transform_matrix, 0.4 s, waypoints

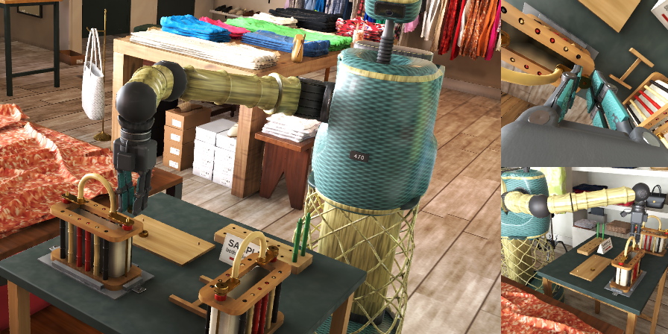R 929 -365 203, -1 0 -100, -5 100 1, 20. Base. Camera 2037 277 801, -88 -30 -36, -36 93 10
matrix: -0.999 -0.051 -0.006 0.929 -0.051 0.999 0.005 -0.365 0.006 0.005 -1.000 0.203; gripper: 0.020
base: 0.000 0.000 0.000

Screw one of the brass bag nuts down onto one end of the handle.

matrix: -0.992 -0.124 0.001 0.943 -0.124 0.992 -0.001 -0.368 -0.001 -0.001 -1.000 0.202; gripper: 0.000
